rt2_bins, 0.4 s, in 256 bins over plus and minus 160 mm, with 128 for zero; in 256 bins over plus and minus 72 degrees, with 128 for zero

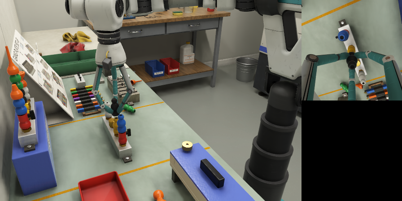R 558 -183 128, 0 0 -100, 54 -84 0, 14, tips 0 -13 198, 11 6 199, -12 8 199. Base. Camera 796 452 510, -44 -77 -47, -87 50 -1

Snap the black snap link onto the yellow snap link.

0 129 129 116 128 126 128 255 128 128 128 128 128 128 128 128 128 128 128 128
